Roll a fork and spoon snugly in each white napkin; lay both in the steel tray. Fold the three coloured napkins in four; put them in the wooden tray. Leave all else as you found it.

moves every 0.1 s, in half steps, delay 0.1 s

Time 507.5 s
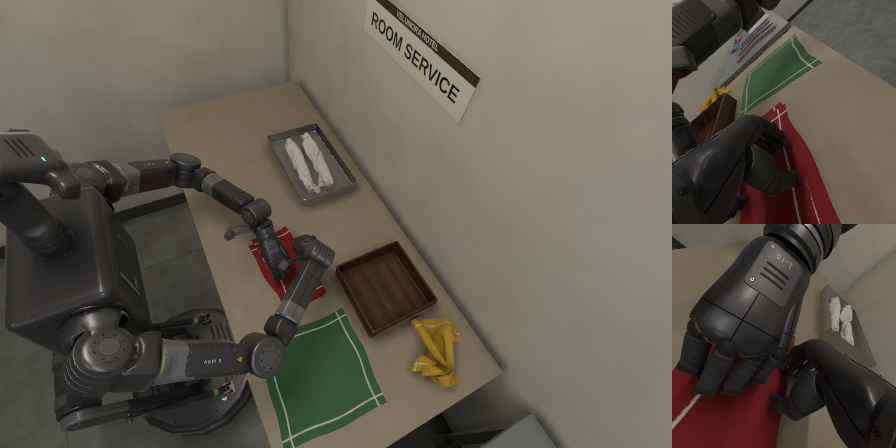C556 R493763392499600502460498592038t515521624i521573625m504573625r487574622l472575609e473718301 L470763380501600498446503584038t515480624i521427626m504426626r488426622l472425610e394716445

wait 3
L499498498
R498500499 L499502498
R498504499 L499504498
R498506499 L498506499
R499506498 L498508499
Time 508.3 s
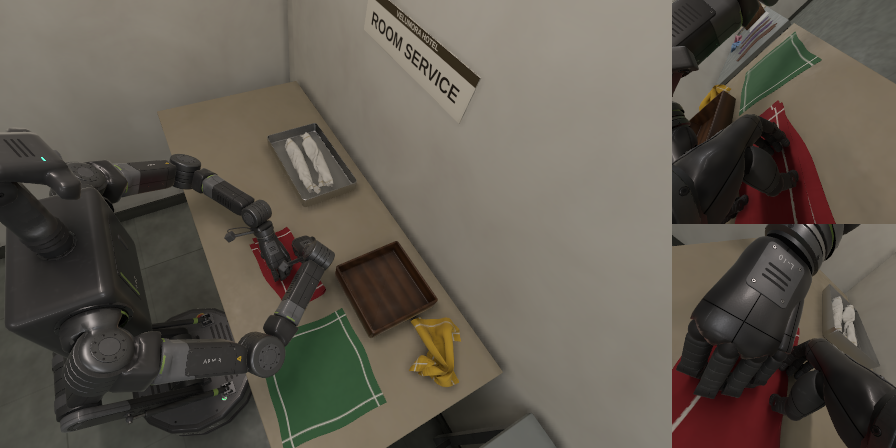C556 R493764392499600502460498591038t515521624i521573625m504573625r487574622l472575609e472718301 L470764379501600498445503584038t515480624i521427626m504426626r488426622l472425610e394717444

R499508498m501500500
hold
hold
R499506498t500503500i500499500m500499500r500496500l500496500
Rt500507500i500497500m500498500r500495500l500495500 Lt501500501
Rt501510498i500495499m500497499 Lt501498501i500502500m500502500r500502500l500502500
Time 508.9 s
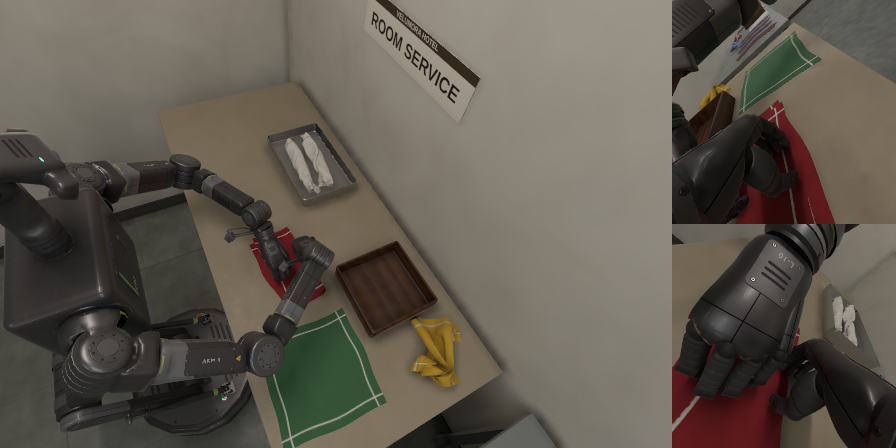C556 R493764392500600502460498591038t515520624i521573625m504573625r487573622l472575609e472718302 L470764379501600498445502584038t514480624i521427626m504427626r488426622l472425610e394717444

Rt501517497i500492499m500495499r500497500l501497500 L498506499t501495499i499504499m500502499r500507500l500506500
Ri500493499m500495499r500497500l501497500 Lt501488498i499508499m500504499r500507500l500507500
Rt500507499r500497500 L498506499t501486497i500508498m500504499r500506500
R499504496t500500501i500498500r500496500l500496500 Lt501492499i500504500
R499504496t499496502m500499501r500496500l500496500 Lt500498500r500503500l500503500
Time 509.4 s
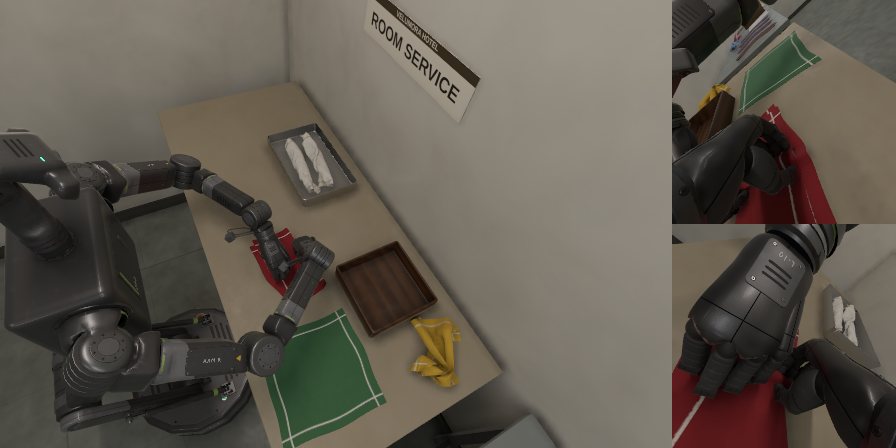C556 R493765392499600502459498591014t516537621i521564624m505567624r487567622l473569609e472719302 L470765379501600498445502584024t515471623i521434625m504430625r488433622l472431610e394717444

R499506496t499495502i500501501 L498504499t500502501m500501501r500503500
Rr500497500l500497500 L498506499t500503501m500501501l501503500
Rt499495502m500499501 Lr500502500l501502500
Rt499495501r500498500l500498500 Lt500503501m500501500r500502500l500502500
L498508501t500503501m500501500
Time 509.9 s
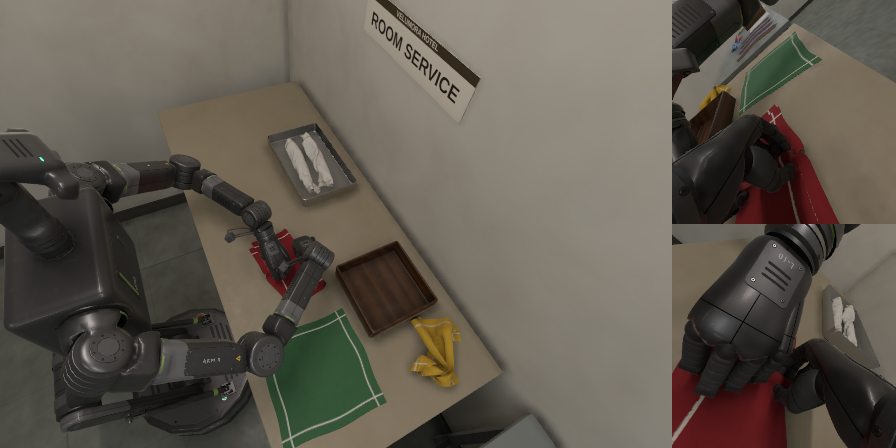C556 R493765392499600502460497591015t516535623i521564625m505565625r487561622l473563609e472719302 L471765379502600498445503584020t515469623i521435625m504433625r488438622l473436610e394717444

Rt499494501i500502500m499500500r500501500l500501500 Lt500504501i500499500r500499500l500499500
Rt500493501i500503500m499502500r500506500l500506500 Lt500505501i500497500m500499500r500495500l500495500
Rt500492501i500505500m500504500r500508500l500508500 Lt500506501i500496500m500498500r500493500l500493500
Rt500491502i500504501r500507500l500507500 L496506501t500507502i500496501r500494500
R501506496t500491502i500504501m500503501 Lt500508502i500497501m500498501
Rt500494502i500500501m500500501r500499500l500499500 L496508501t500505502i500500501m500501501r500501500l500501499
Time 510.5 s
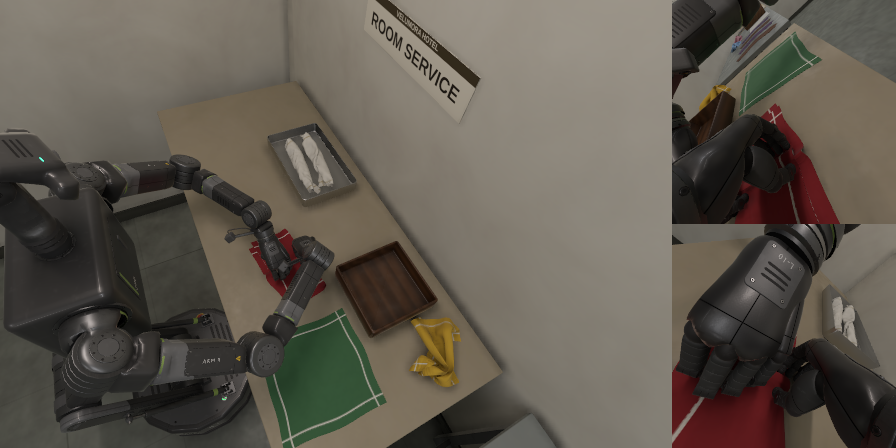C556 R493764392499600502460498591024t515530623i521568625m504569625r487569622l473571609e472719302 L471764379502600498445503584024t515471623i521432625m504431625r488431622l472429610e394717444

Rt500501500r500495500l500495500 Lt500498500i500502500m500501500r500505500l500505499
Rt500506499i500497499m500498499 Lt501493499i500505499m500503499r500506500l500505500
Rt500508498i500496499m500497499r500496500l500496500 L498508501t501492498i500505499m500503499l500504500
Rt501508498i500496499 Li500504499
Rt501511497i500494499m500497499 L498506501t501491497i500505498m500503499r500502500l500502500
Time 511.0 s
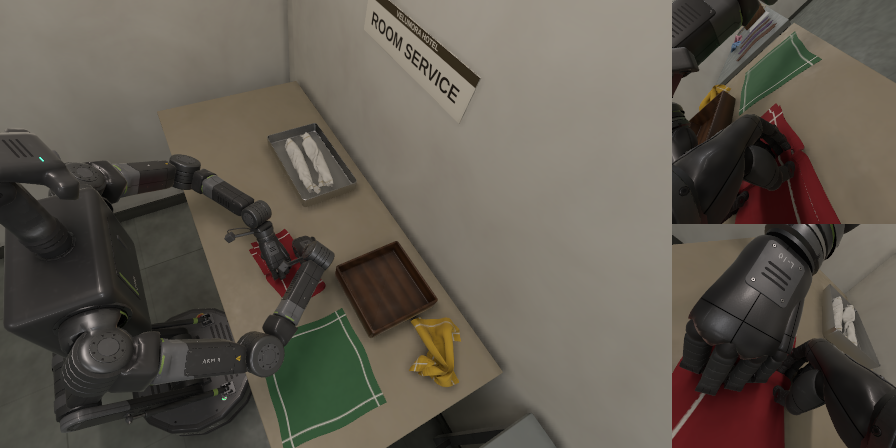C556 R493765392499600502460498591017t515534623i521566625m504566624r487564622l472566609e472719302 L471765379502600498445503584015t515465623i521436625m504434625r488437622l472435609e394717444

Rt502516495i500491498m500495499 L496506501500500500500t501490497i500506498m500503499
R499506496t502520491i500488496m500494498r500499500l500499500 Lt502483494i500510498m500505499
Rt502516493m500494499r500498500l500498500 Li500509498
Rt500511496i499492498r500497500l500497500 L498506499m500504500r500501500l501501500
Rt499506499i499493499m500497500r500498500l500498500 Lt502492497m500503500r500503500l501503500
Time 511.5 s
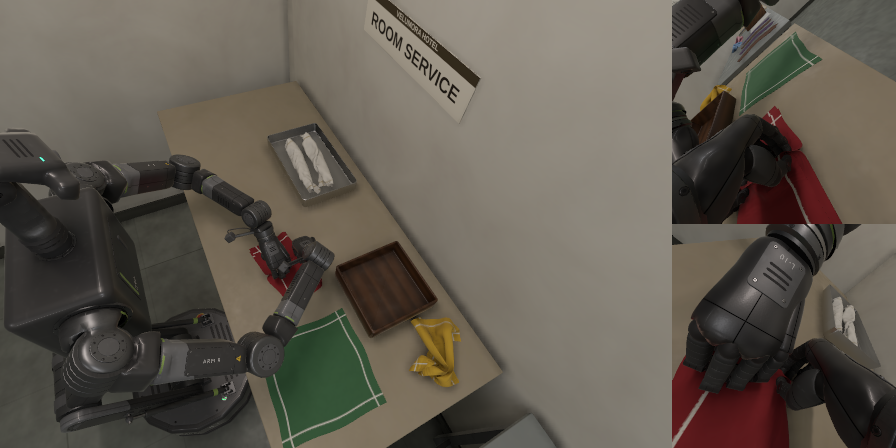C556 R493765392499600502459497591001t518546619i521561624m504563624r487562622l472564609e472719302 L471765379502600497445504584002t515456620i521440624m504438623r488438622l472436609e394717444

R501506498t499504499i499494499 L496508499t501496499i500504499m500502500
R501508498t499504499m500496499r500498500l500498500
Rt499504499i500494498 Lt501496499i500504499r500502500l500502500
R501506498t499506498i500493498m500496499 Lt502493498i500506499m500502500
Rt500514493i500489496m500494498 Lt503485493i499510497m500505499
Rt500516492i500488496m501493498r500499500l500499500 Lt503482491i499512495m500506498
Rt501518491i500487495 Lt503480490i499513495m500507498r500502499l500501500
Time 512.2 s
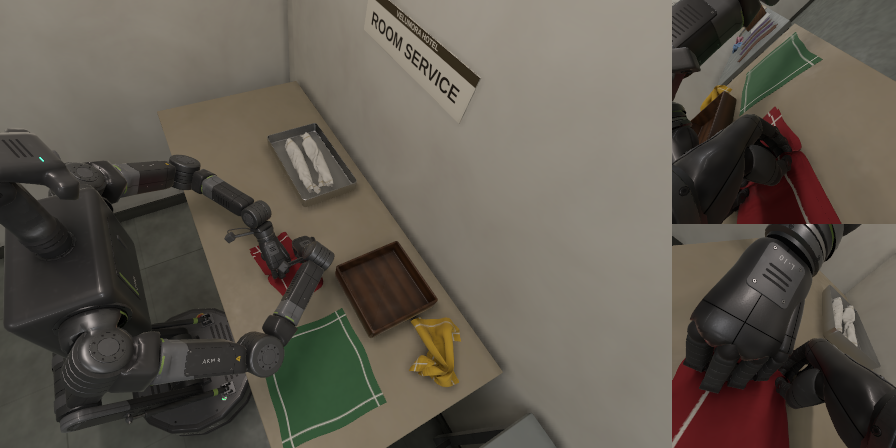C556 R493765392499600502459497591000t518546620i521560624m504561624r487559622l472561609e472719302 L471765379502600497445504584001t515456621i521441624m504440624r488442622l473440609e394717444

L496508501i500514495
R501508498t500518491i499486495m500494498r500499500l500499500 Lt504480490
Rm500493498 Lm501507498l500501500
R501506496r500499500 Lt504479490i499515495r500502500
Rt500519491i499485495l500499500 Ll500501500
Rr500499500 Li499515494m500508497r500502500l500501500
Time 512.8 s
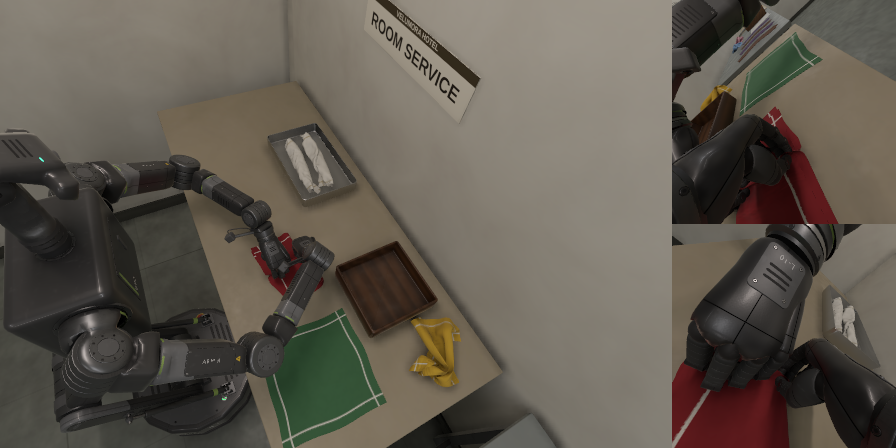C556 R493765392499600502459497591000t518547620i521560624m504559624r487557622l472559609e472719302 L471765379503600497445504584000t515455621i521441625m504440624r487443622l473442609e394717444

Rt501519490m500493497l500499500 Lt504478489i500516494r500502500l500502500
R501508498t501520490i499484494m500492497r500498500l500499500
Lm501508497
Lr500502499
R501506498i499483494l500499500 Lm501509497
R501500498498500499500 L496502499
R501494496t501520489 L496494499504502505500
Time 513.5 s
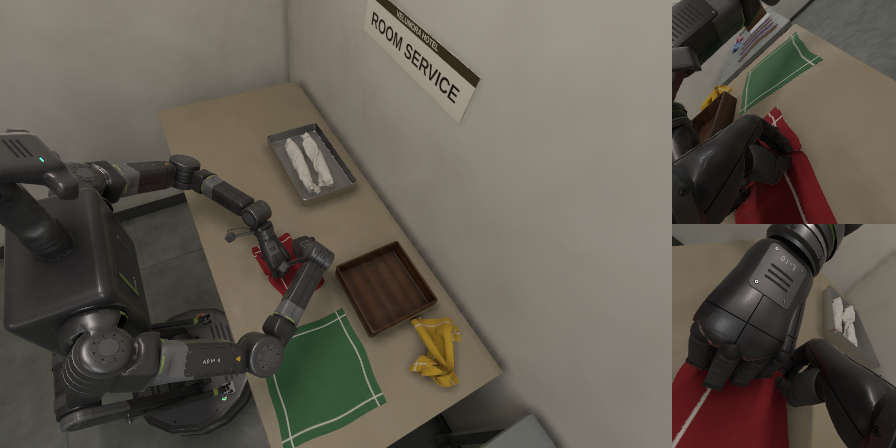C556 R493764392499600502459497591000t518547621i521560625m504559624r487555622l472557609e472719302 L471764379503600497445504584000t516455621i522441625m504441625r487445622l473444609e394717444

R501486498498502499500m501492497 L496488499t503477488i498517493
R499478498t501521489 L497482497r500502500l500501500
R498472499 L495474497
R499470498r500499500l500499500 L495470497
R500468500i499482493m500492497 L498468499
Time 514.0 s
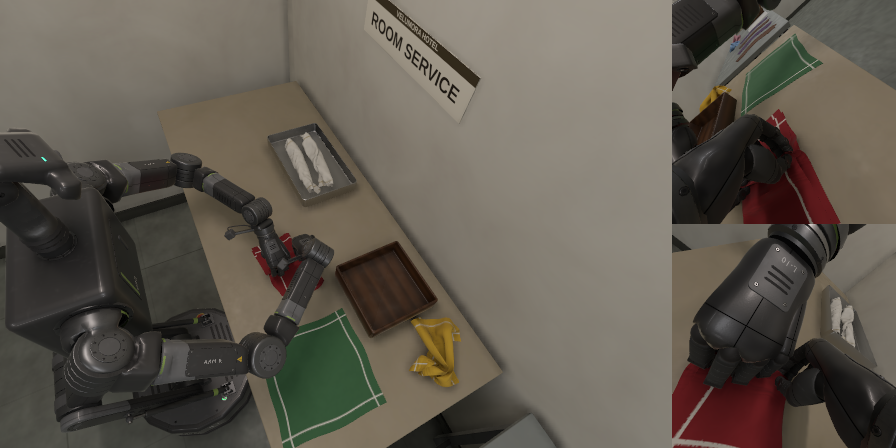C556 R493760392500600501460499592000t518547621i521561625m505558624r487555622l472557609e473718301 L470760379500600499446501584000t516455621i522442625m504442625r487446622l472445609e395715445

R501468502 L499470498
R501468502 L499470498
R500470500 L497472497
R499478498 L497480497
hold
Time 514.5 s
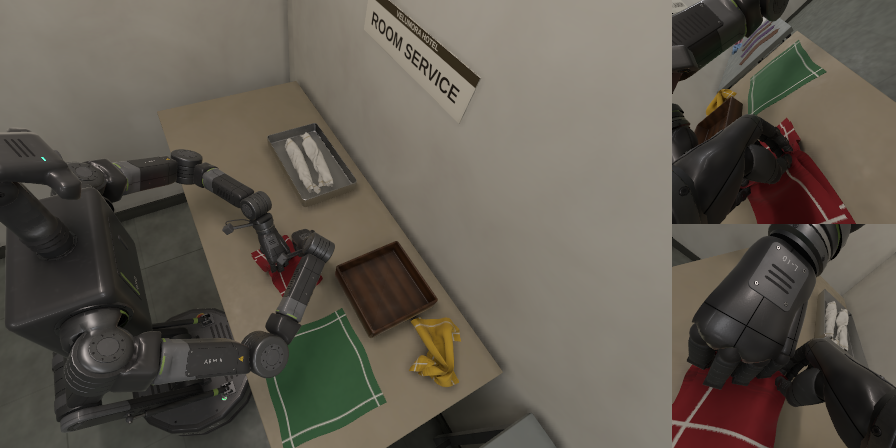C556 R493753392500600501460499592000t518547621i520561625m504557624r487554622l472556609e475715301 L471753379500600499446501584000t516455621i522442625m504442625r487446622l472445609e397713446

hold
hold
R500488500 L499492498
R498478501499498498500 L499482498502498499500
R498468501 L500472500
R498464499 L500466500
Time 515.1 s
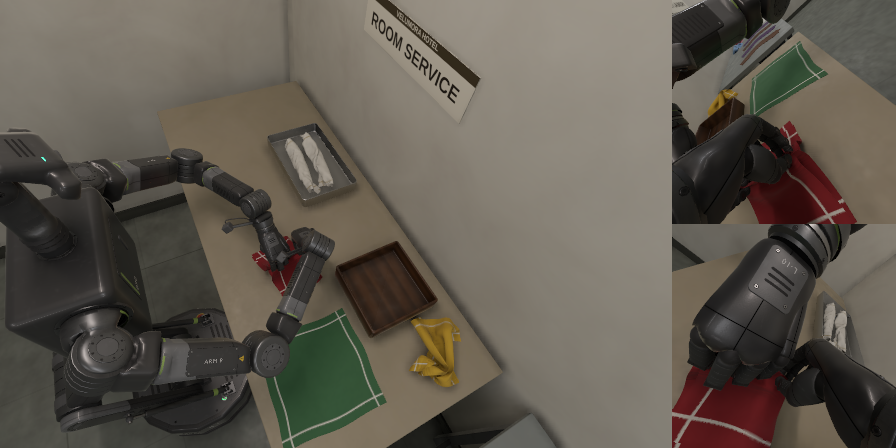C556 R492750392500600500459500591000t518547621i520561625m504557624r487554622l472556609e475714301 L471751379501600499445501584000t516455621i522442625m504442625r487446622l472445609e397712446

R499458498 L498458501
R499452498 L498452499
R499450498501502498500 L498450501502502499500
R499450498 L498450501501502498500
R499450496501502498500 L498452499501502498500
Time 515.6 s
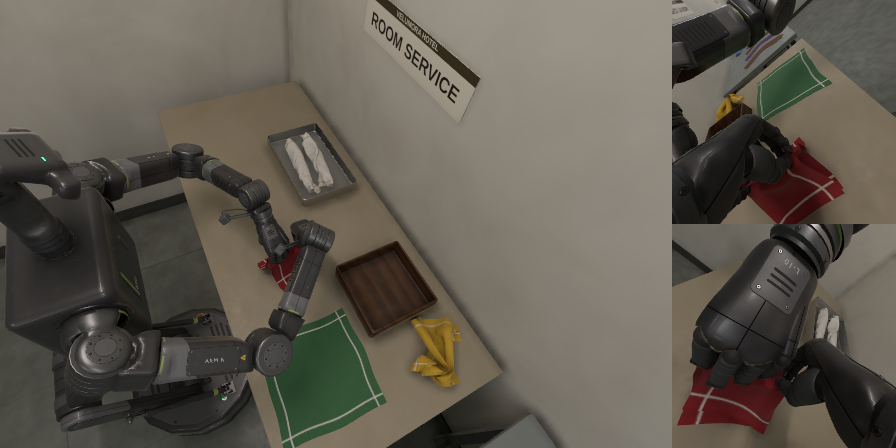C556 R492739392501600501460500591000t518547621i520561625m504557624r487554622l472556609e478710301 L471739380501600500446500584000t516455621i522442625m504442625r487446622l472445609e399707448

R499450498501502498500 L498452499501502498500
R499452498501502498500 L500450500501502498500
R502450499503502495500 L501448502503502495500
R506450500503504495500 L503450503503504495500
R509450502503506495500 L505452505503506495500
